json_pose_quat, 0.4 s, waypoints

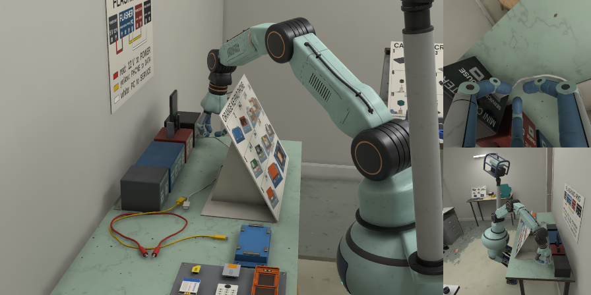R 439 -479 839, 13 -5 -99, -42 90 -10, 21, tips 0 -18 133, 17 9 133, -16 10 133. Base. Camera 179 1260 1472, 12 -93 -36, -99 -14 2
{"arm": {"position": [0.439, -0.479, 0.839], "rotation": [0.061, -0.220, 0.973, -0.037], "gripper": 0.021, "thumb": [0.000, -0.018, 0.133], "index": [0.017, 0.009, 0.133], "middle": [-0.016, 0.010, 0.133]}, "base": [0.000, 0.000, 0.000]}

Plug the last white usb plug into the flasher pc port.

{"arm": {"position": [0.423, -0.412, 0.873], "rotation": [0.044, -0.253, 0.966, -0.029], "index": [0.016, 0.009, 0.133], "middle": [-0.017, 0.009, 0.133]}}
